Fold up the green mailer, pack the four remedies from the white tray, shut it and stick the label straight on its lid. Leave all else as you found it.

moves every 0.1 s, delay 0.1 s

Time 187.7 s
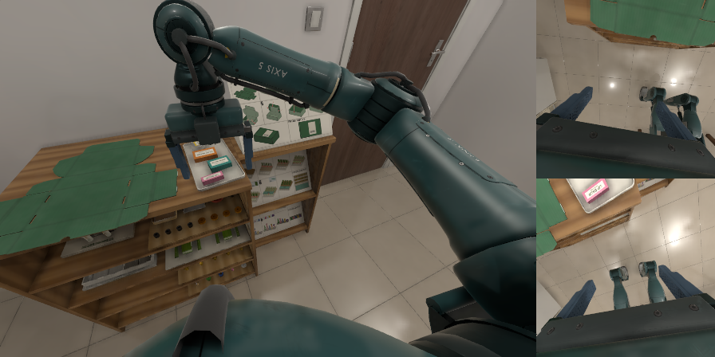C542 R478558324500600499597500525110e548530326 L370563276499600499597501526110e372522203 E486542

hold
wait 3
R500497500e500497500 L500497500e500497500
R500490500e500490500 L500490500e500490500
R500481500e500482500 L500481500e500482500
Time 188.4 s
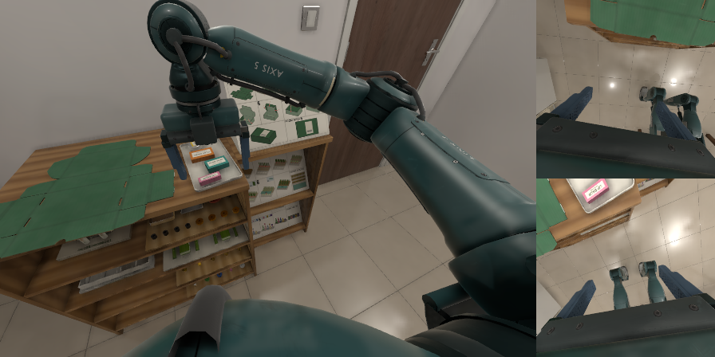C542 R477558323500600499597500526110e547529326 L370563275499600499596501527110e373521201 E485542

R500475500e499477500 L500475500e501476500
R500475500e499477500 L500475500e501476500
R500478500e500479500 L500478500e500478500
R500479500e500478500 L500479500e500478500
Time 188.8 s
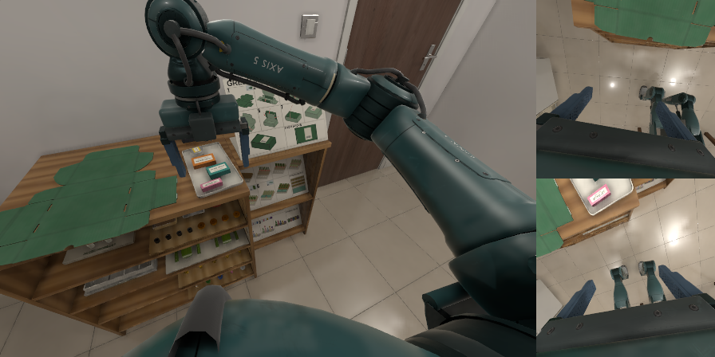C542 R477557323500600499597500526110e547529326 L370561275499600500596501527110e373521202 E485542

R500481500e501479500 L500481500e500480500
R500488500e501485501 L500488500e499487500
hold
hold
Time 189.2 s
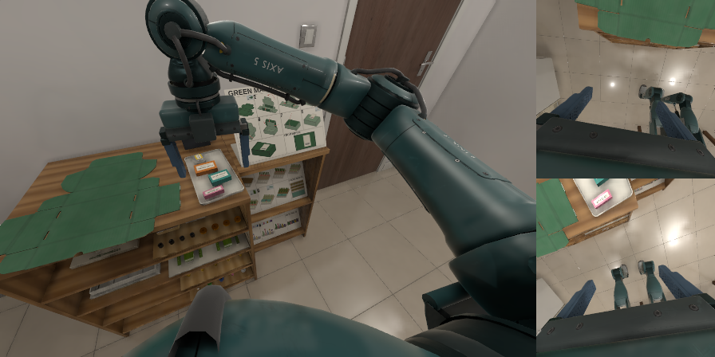C542 R477558323500600500597500526110e547530326 L370563275499600499596501527110e372522202 E485542

hold
hold
hold
hold
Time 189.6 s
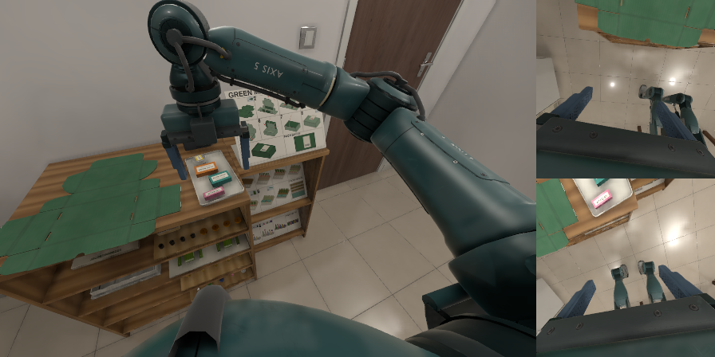C542 R477558323500600499597500526110e547530326 L370563275499600499596501527110e372522201 E485542

B501503501
B502507502
B504511502
B505514503
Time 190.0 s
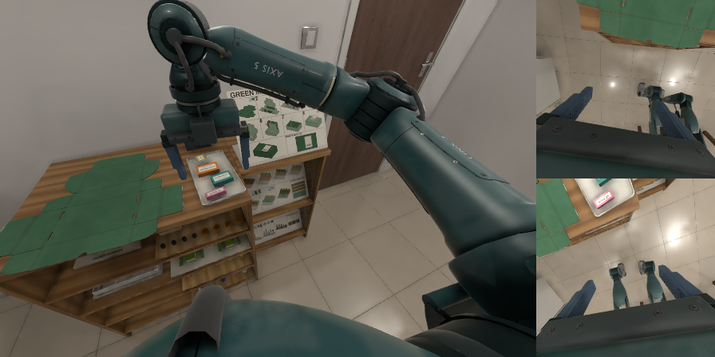C542 R477558323500600500597500526110e547530326 L370563275499600499596501527110e372522202 E485542

B506517504
B506521505
B507524505
B509527506
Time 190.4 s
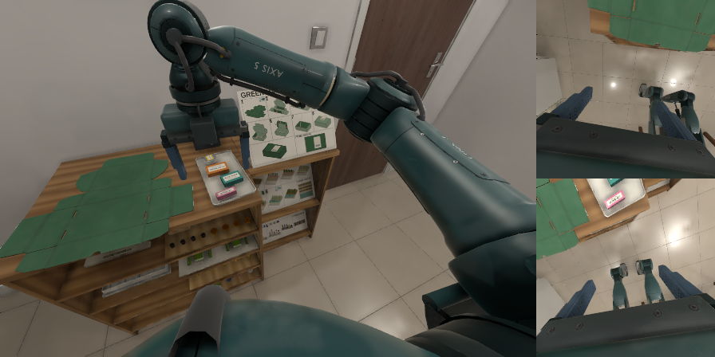C542 R477558323500600499597500526110e548530326 L370563275499600499596501527110e374522202 E485542

B510529507
B510531507
B511533507
B511536508
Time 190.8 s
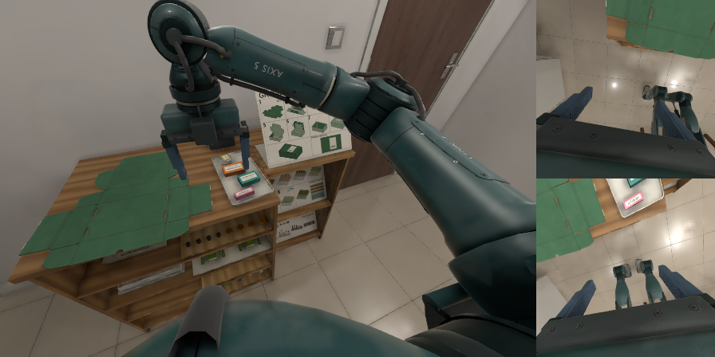C542 R477558324500600500597500526110e547530326 L370563275499600500596501527110e372522202 E485542

B512537509
B512538509
B513539509
B512539509
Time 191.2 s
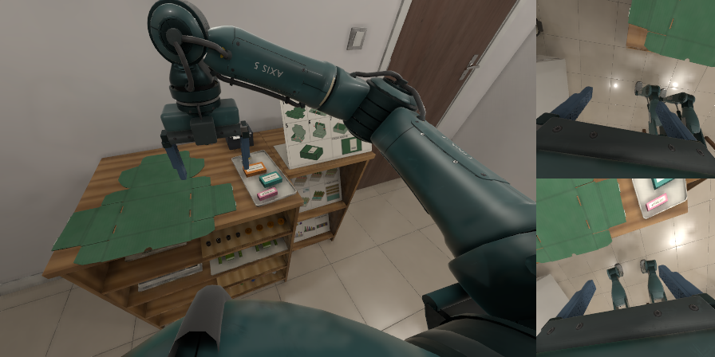C542 R477558323500600499597500526110e549530326 L370563275499600499596501527110e375522202 E485542

B512539509
B512539509
B513538508
B512536508
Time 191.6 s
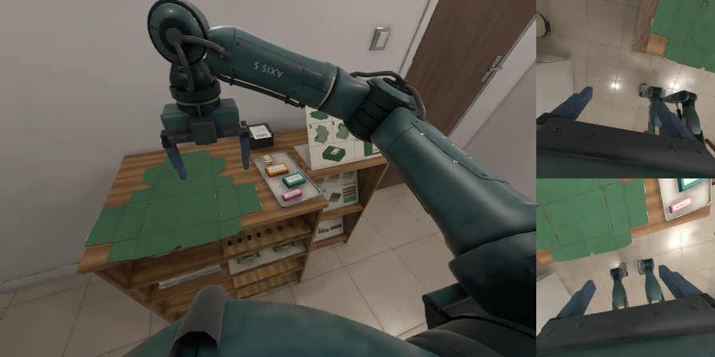C542 R477558323500600500597500526110e547530326 L370563275499600500596501527110e373522202 E485542

B512535508
B511534508
B510532508
B509530507
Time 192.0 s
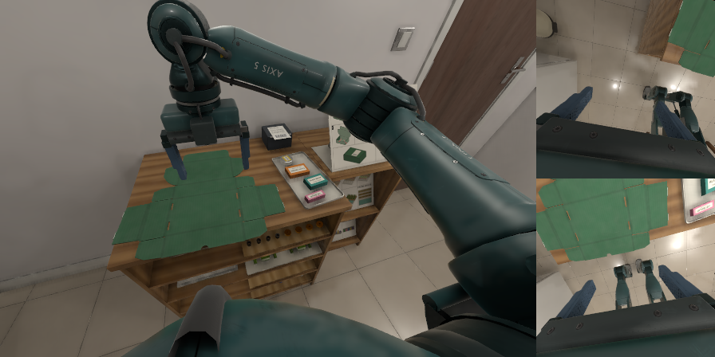C542 R477558323500600499597500526110e547530326 L370563275499600499596501527110e373522201 E485542

B509528506
B508524505
B507521505
B506518504
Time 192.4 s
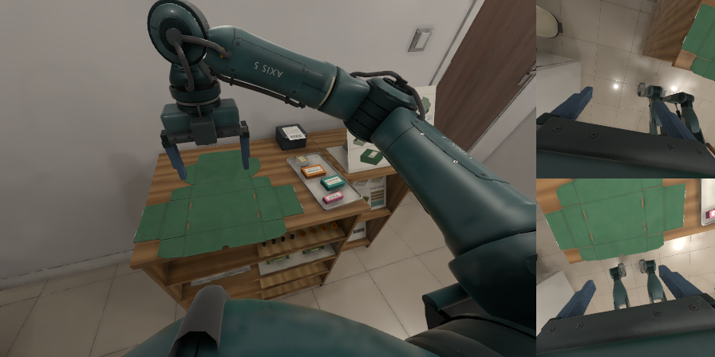C542 R477558323500600499597500526110e549530326 L370563275499600499596501527110e374522202 E485542

B505515503
B504511503
B502507502
B501504501
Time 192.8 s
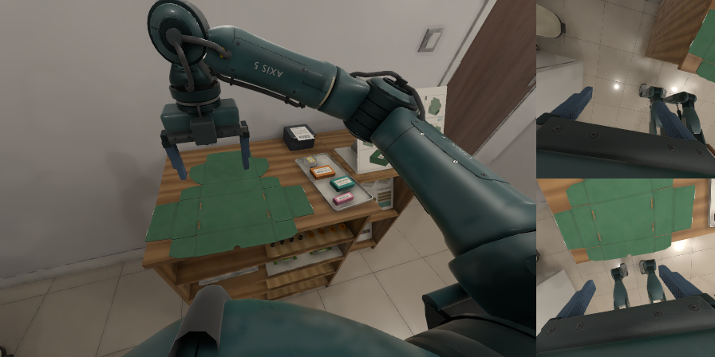C542 R477558323500600499597500526110e547530326 L370563275499600499596501527110e373522201 E485542

hold
hold
hold
hold
L500501500500499500500
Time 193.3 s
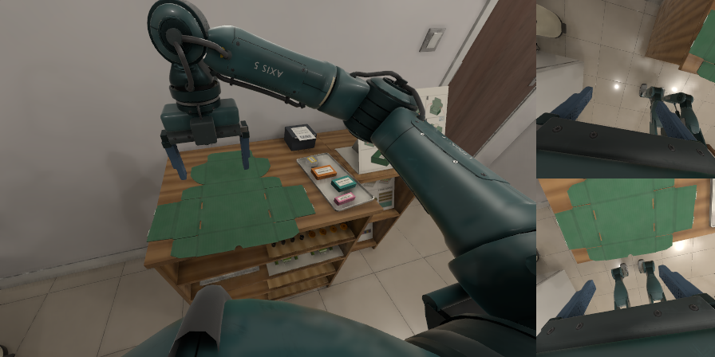C542 R477558323500600499597500526110e547530326 L370563275499600499596501527110e372522201 E485542

L498503501501497499500
L496508503502493498500
L494513506503487496500
L493519509503482495500e496523502
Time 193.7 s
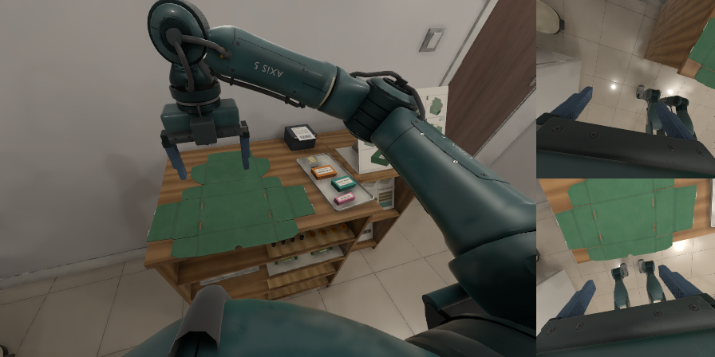C542 R477558323500600499597500526110e547530326 L369565276501600501594498534110e372524201 E485542

L494524512504479494500e494533505
L496530517504476493500
L500533525503473491500e496537515
L505538531501472490500e498544522
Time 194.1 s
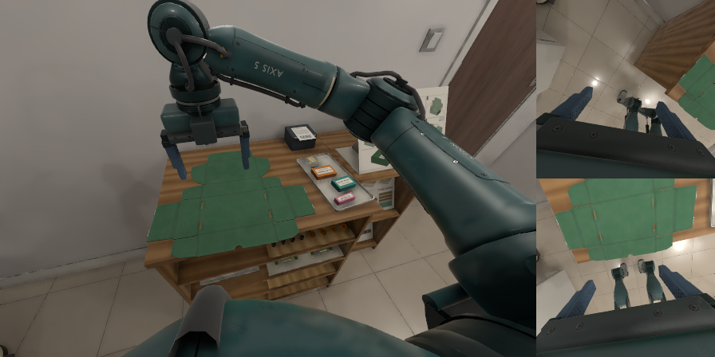C542 R477558324500600500597500526110e547530326 L367579284511599510573485567110e370540205 E485542

L511538539501472490500e500542530
L519537546500473491500e502535537
L528533553499474492500e505532544
L535528558498475494500e509527550
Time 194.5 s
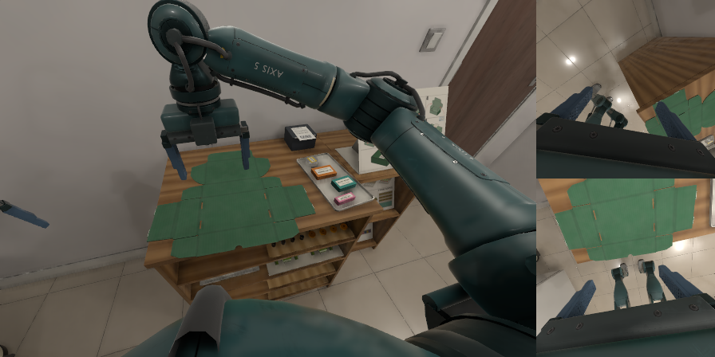C542 R477558323500600500597500526110e547530326 L375595303519597515538478590110e371557221 E485542

L540522560498477496500e512519554
L545515561498479499500e515512557
L547506559499481501500e518504556
L547500555500483503500e520497553
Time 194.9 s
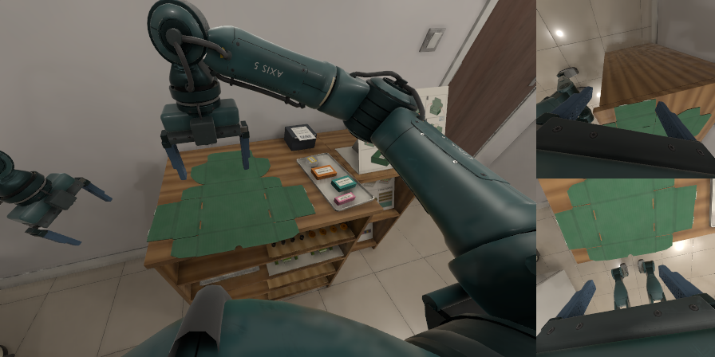C542 R477558323500600500597500526110e547530326 L391602326517597517511481598110e375562239 E485542

L546495552502485505500e522491551
L542490546504486506500e521488543
L536487539505488506500e520485537
L531487532505490506500e519485531
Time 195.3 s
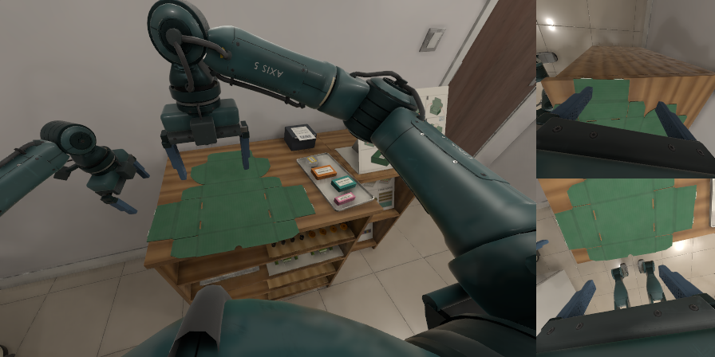C542 R477558323500600499597500526110e547530326 L409599347505597523490477597110e384559261 E485542

L526488526505492505500e517486525
L519489519504494504500e513488517
L512492512503496503500e509491512
L506496506502498502500
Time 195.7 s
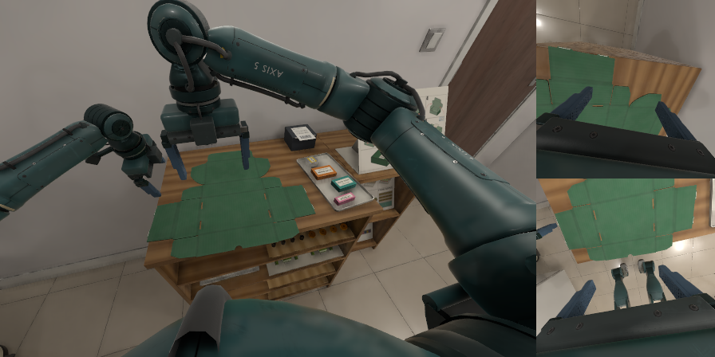C542 R477559323500600500597500526110e547530326 L419594358495596529482471594110e392554273 E485542

hold
hold
hold
R511512514502500500460e518494501 L499505501500500500460
R522523529504501501460e534490501 L499510502500500500460
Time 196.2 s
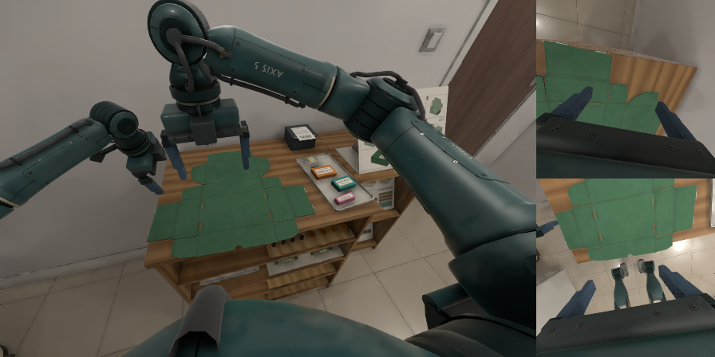C542 R477558323500600499597500526110e547530326 L420593359494595530481469593110e393552274 E485542

R527527536505501502460e537499501 L500512503500500500460
R526527535505501502460e533508500 L500512502500500500460
R526528534505501501460e528515500 L499512502500500500460
R526527534506501501460e525515499 L499512503500500500460
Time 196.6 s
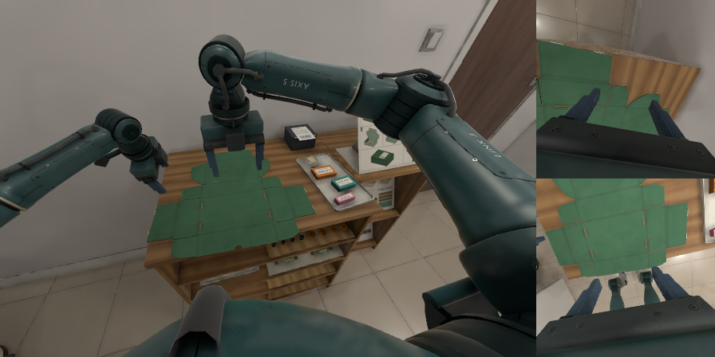C542 R488570339498600507597500524079e564531327 L420598360494595530481469593077e394555274 E485542

R526527535506501501460 L500511503500500500460
R526527534506501501460 L500512502500500500460
R526527535505501501460 L500511503500500500460
R525527534505501502460 L500511503500500500460
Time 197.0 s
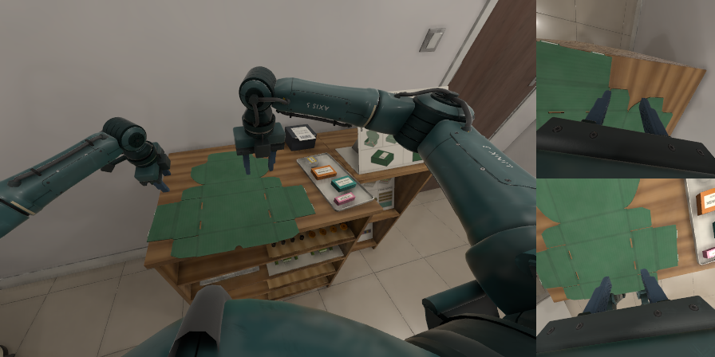C542 R500583354497599516597500523043e574537325 L420604361494595530481469593041e395557275 E485542

R526527535506501502462e518517495 L499512502500500500464
R526527535506501501500e518516494 L499512502
R525526535506501501500e513515495 L499512503
R524526534506501501500 L499511503
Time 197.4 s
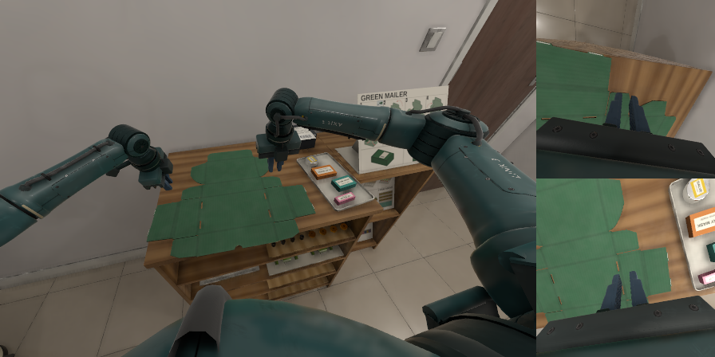C542 R511594369495597523598500521007e581543323 L419608362494595530481469593005e396559275 E485542

R523530532505501501500 L500511502
R519534528504501501500 L500511502
R511536521503500501500 L500512502
R503534512 L499511502
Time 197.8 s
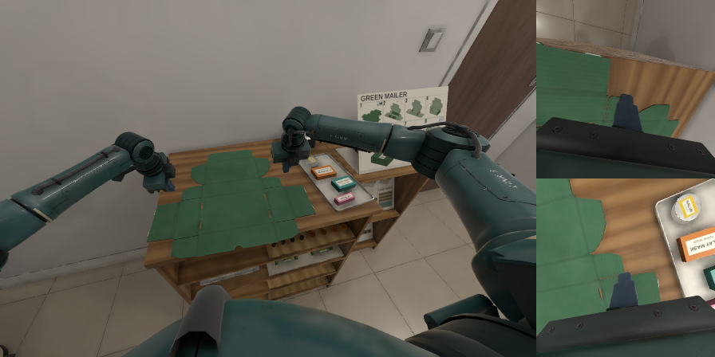C542 R520608382494595530598500520000e583550322 L419613363494595530481469593000e398561276 E485542

R499522505 L499506502
hold
R499500500 L500500500
hold
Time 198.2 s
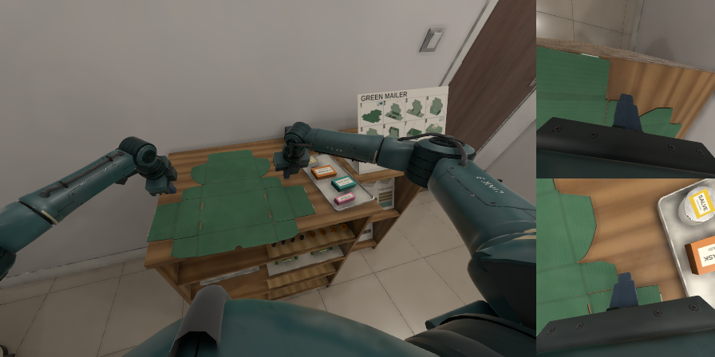C542 R520616384494595530598500520000e582553322 L419616364494595530481469593000e398562276 E485542

R499501500 L500501500
R500507500 L500507500
R500513500 L500513500
R500513500 L500514500
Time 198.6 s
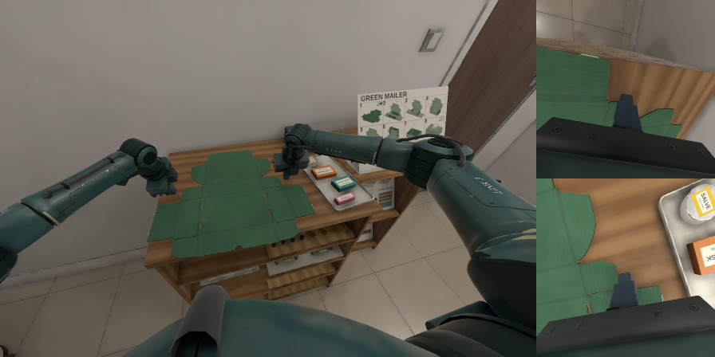C542 R520619384494595530598500520000e581554322 L419619364494595530481469593000e399563276 E485542

R500511499 L500511501
R500509499 L501509500
R500508500 L501508500
L500505500
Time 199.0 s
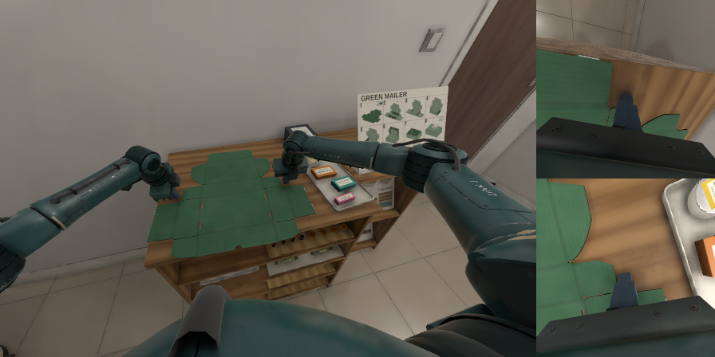C541 R520622384494595531598500520000e581556322 L419622364493595530481469593000e400565276 E485542

R500505500
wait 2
R505503495 L499503492
R508502490 L498502484
R509501483 L499502475499499499500e482500484
